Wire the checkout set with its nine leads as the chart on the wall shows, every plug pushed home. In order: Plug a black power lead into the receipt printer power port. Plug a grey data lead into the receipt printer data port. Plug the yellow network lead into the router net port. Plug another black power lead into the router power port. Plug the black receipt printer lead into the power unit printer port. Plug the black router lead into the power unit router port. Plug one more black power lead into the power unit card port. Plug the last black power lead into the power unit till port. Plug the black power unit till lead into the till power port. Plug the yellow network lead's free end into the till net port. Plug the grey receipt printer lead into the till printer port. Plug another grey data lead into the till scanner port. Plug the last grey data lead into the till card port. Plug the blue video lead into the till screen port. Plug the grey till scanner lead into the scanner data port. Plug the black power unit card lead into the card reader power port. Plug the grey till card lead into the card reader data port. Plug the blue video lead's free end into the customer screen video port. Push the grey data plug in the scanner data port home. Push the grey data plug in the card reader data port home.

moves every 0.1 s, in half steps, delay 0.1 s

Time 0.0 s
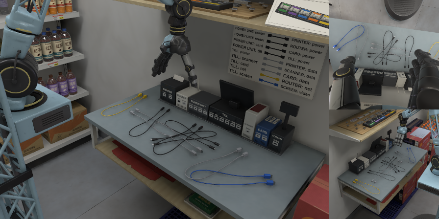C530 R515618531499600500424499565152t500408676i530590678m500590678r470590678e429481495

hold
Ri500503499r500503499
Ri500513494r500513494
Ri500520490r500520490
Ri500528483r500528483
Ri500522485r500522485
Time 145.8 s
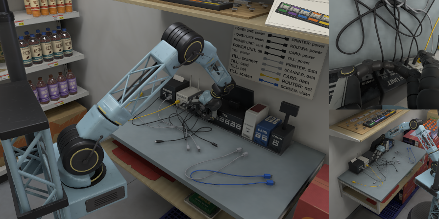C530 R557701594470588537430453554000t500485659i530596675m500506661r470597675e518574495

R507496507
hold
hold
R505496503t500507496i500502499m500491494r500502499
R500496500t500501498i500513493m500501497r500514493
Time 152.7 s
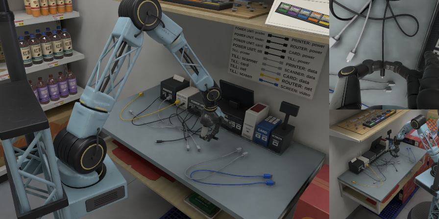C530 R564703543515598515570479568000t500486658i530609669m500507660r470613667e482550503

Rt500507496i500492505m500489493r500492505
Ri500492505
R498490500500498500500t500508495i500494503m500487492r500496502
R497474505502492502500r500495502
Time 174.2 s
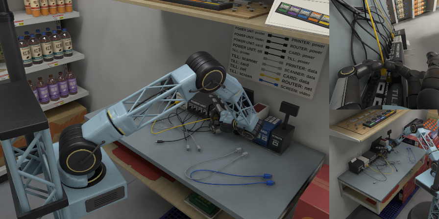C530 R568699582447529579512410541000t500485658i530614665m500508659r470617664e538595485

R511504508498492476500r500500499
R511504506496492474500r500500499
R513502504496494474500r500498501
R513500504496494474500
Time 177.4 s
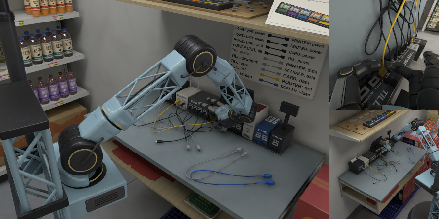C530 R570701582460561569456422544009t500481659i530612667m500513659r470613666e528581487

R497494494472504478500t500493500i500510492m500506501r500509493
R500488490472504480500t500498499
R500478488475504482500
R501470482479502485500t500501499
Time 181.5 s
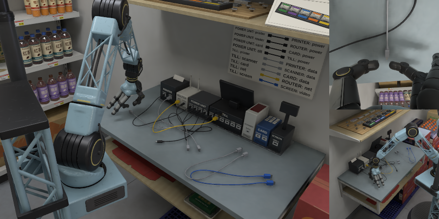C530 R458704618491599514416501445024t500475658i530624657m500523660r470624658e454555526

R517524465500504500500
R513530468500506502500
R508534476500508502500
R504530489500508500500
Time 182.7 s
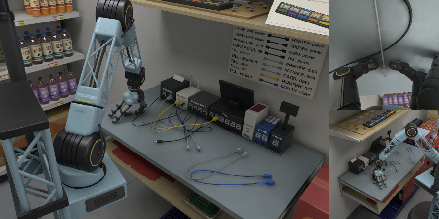C530 R461713611491599515413499452023t500476658i530626656m500522660r470624658e457557527

Rm500495500
R500500500t500503500m500495500
Rt500503500m500495500
Rt500503500m500495500
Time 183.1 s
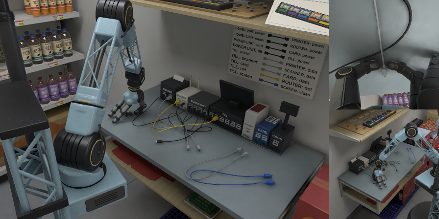C530 R461713611491599514413499452012t500480658i530625657m500515660r470624658e457557527

Rt500504500m500495500
Rt500504500m500495500
Rt500504500m500495500
Rt500499500m500499500
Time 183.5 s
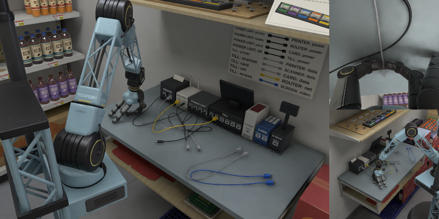C530 R461713611491599515413499452003t500484658i530625657m500510660r470624658e457557527

Rt500504497i500499501m500493496r500499500
Rt500508495i500495504m500486492r500496504
Rt500512493i500491507m500482488r500492506
Rr500492506
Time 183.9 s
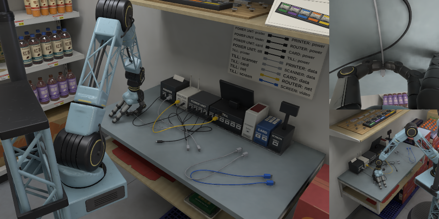C530 R461713611491599514413499452000t500485657i530624657m500508659r470620662e457557527

R502498500i500493506m500484490r500492506
R502494502i500492506r500492505
R500484502r500492505
R500476500t500511494i500492506m500483490r500492505
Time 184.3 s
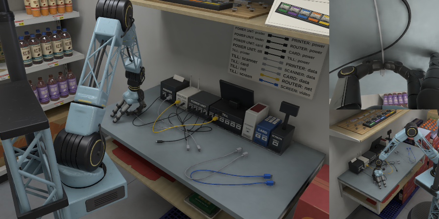C530 R461712611491599514412499452000t500486657i530619662m500508659r470609669e457556526

R500470498t500508496i500492506m500488493r500492505e485484484
R500466500t500505498i500492505m500492496r500492504
R500470500i500492505r500496502
R500476500i500492505r500497501
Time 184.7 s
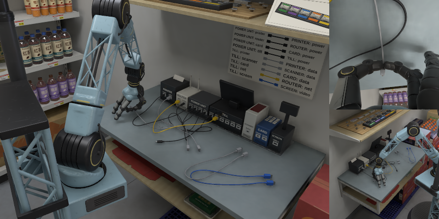C530 R461705611492598515412500452000t500485658i530609669m500508660r470599675e455553523

R500486500i500492505r500497501
Ri500492505
Ri500493503r500497501
hold
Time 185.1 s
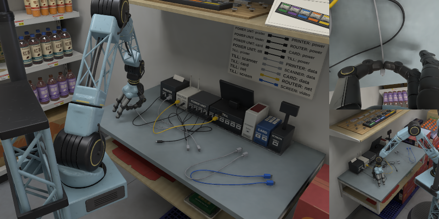C530 R461703611492599515412500452000t500485658i530600674m500508660r470596676e454552521

R502496498
R507482493499504504500i500498501
R513470482499508508500
R534466460497518517500t500506497m500491495
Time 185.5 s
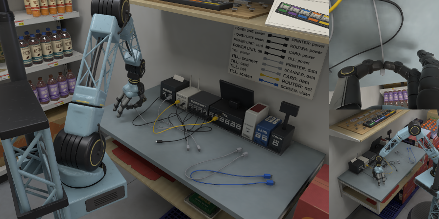C530 R462701610490598515412498453000t500485658i530596676m500508660r470595676e455551520

R549470441494526525500
R562478431493530530500e557488452
R564482431493532532500t500508496m500488493e557492452
R566482429495532533500t500509495m500486492e559494454
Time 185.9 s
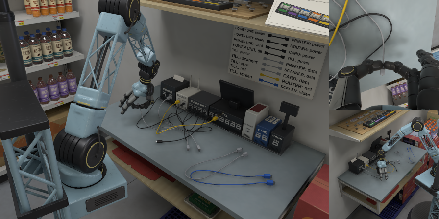C530 R472695598476596514406481472000t500485658i530595676m500508660r470595676e464548510

R574482429495532533500t500510494m500485490
R576480431495532533500t500511493m500483489
R577480435493532533500m500482489
R580480441495532533500
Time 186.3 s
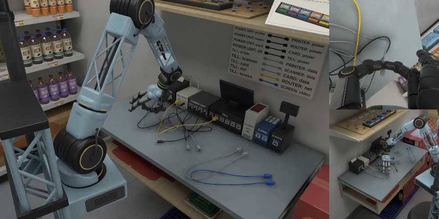C530 R487690583458589520409458495000t500486658i530595676m500508660r470595676e476546500

R584482446497534533500
R587488452497534533500e559520474
R591494459499534531500e562526480
R595500471501536530500e568534483
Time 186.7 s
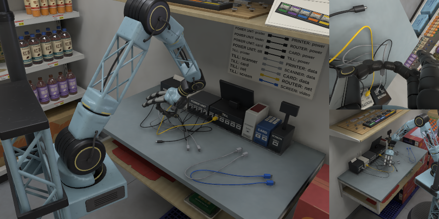C530 R505686573445578530423438518000t500486658i530595676m500508660r470595676e488549493

R597504476501536530500
R601508484501534530500
R598510490501534530500
R598512492503534532500
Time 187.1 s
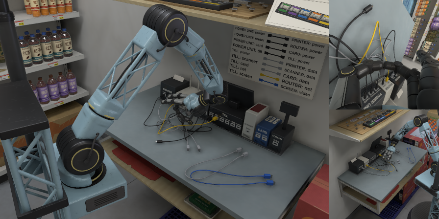C530 R525687569439565546446424535000t500486658i530595676m500508660r470595676e503557489

R596512493505534532500
R596512495505534534500e572564482
R595510497506532536500e570566483
R593514499508532535500e570570479
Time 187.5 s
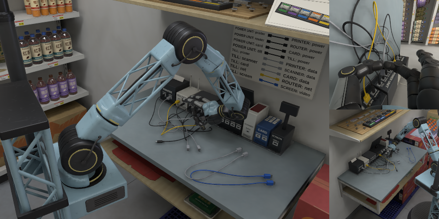C530 R546688568438548562476413543000t500486658i530595676m500508660r470595676e519569485

R591518502508532535500
R582524509509528529500
R572530517508522523500
R552532520506514515500
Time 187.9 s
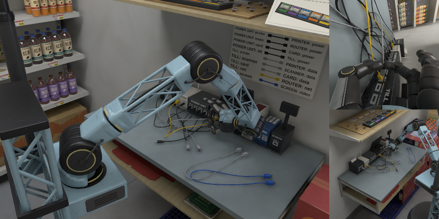C530 R565692569443531577505409540000t500486658i530595676m500508660r470595676e533584481

R531526519
R512516512
R503506506500502500500t500510494m500484490
Rt500507497i500499500m500489494r500499501
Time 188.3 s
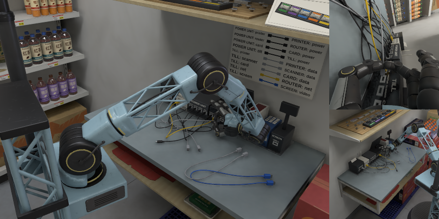C530 R571696572445526579511408538000t500486658i530595676m500508660r470595676e539595481

Rt500505497m500492495
Rr500499500
Rt500506497m500491495
Ri500501500r500501499
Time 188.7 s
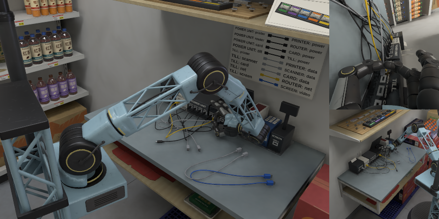C530 R571696572445526580512408538000t500486658i530593676m500508660r470593677e539594481

hold
hold
R504502501499500496500
R511504502501500492500
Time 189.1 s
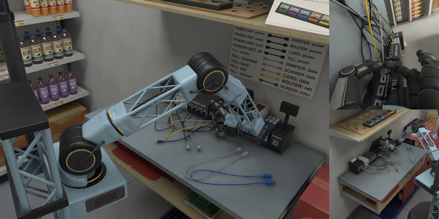C530 R571697572445526580512408538000t500486658i530595676m500508660r470594676e539594481

R513504506500500490500
R514504510501502492500
R510502511
R505502507500500498500e498502511
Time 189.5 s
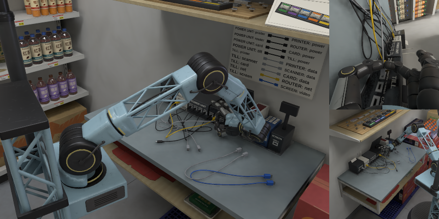C530 R574698574448529580506408538000t500486658i530595676m500508660r470594676e539595481

R503502504
R501502504
R501502504
R501500506
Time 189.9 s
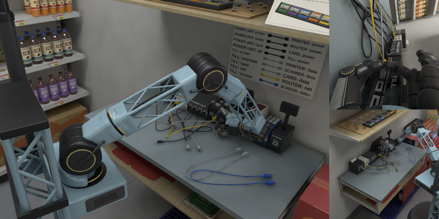C530 R575698575448530580506408538000t500486658i530595676m500508660r470594676e539595483

R501500504
Rm500490494
Rt500508496m500488493
Rt500509495m500486492
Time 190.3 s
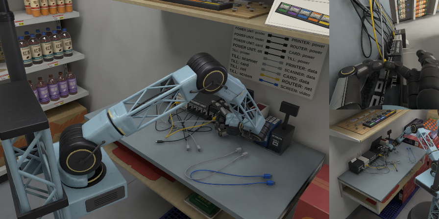C530 R575698575448530580506408538000t500486658i530595676m500508660r470594676e539596483

R502500502502500500500t500510494m500484490
R505498505505502507500t500511493m500482489
R508496509508504513500t500512493m500482488
R507498507508504509500
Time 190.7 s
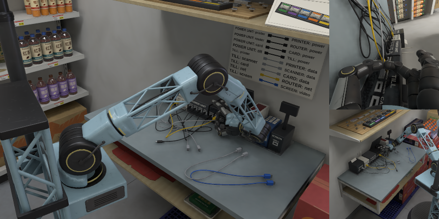C530 R575697576448526581509407536000t500486658i530595676m500508660r470594676e539596482

hold
Rt500510495i500501499m500485491r500501500
Rt500507496i500504498m500488493r500504499
Rt500505498i500507496m500492496r500507497
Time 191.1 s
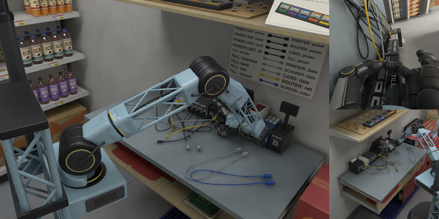C530 R575697576448523582512407534000t500486658i530595676m500508660r470595676e541598481

Rt500504498i500511494m500495497r500510495
Rt500504498i500512493r500512493
R507502505500498498500i500511494m500493497r500510494
R507504507496496490500t500505498m500492496
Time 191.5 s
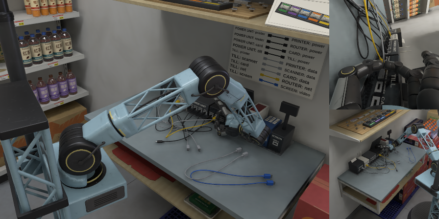C530 R575697576448523582512407534000t500486658i530607670m500509661r470607670e541598481

R509504507495494483500t500505497i500503499
R511504506494492477500t500506497i500499501m500491495
R511506506492490475500m500490495r500499500
R511506506492490475500
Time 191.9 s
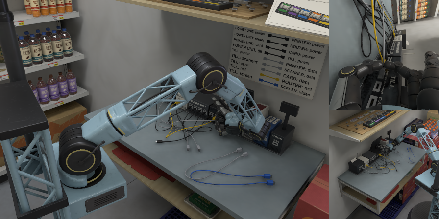C530 R574698576448534578497408538000t500486658i530611668m500508660r470610668e538594484

R513504506494492475500t500507496i500498501m500489494r500497502
R513506504494492475500t500508496i500497502m500488493r500497502
R513504506492492475500
R513502508492490475500t500509495i500496502m500487492r500497502
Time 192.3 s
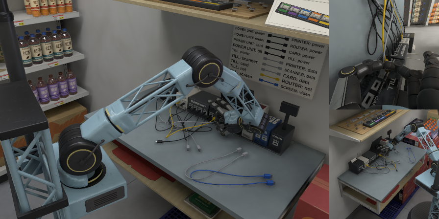C530 R574699575450545574481411541000t500486658i530609669m500508660r470608669e535590485

R511502508492490475500r500496502
R511502508494490475500i500496502m500486492r500496502
R511502508494490475500t500510494i500496502m500485491r500496502
R511502508492492475500
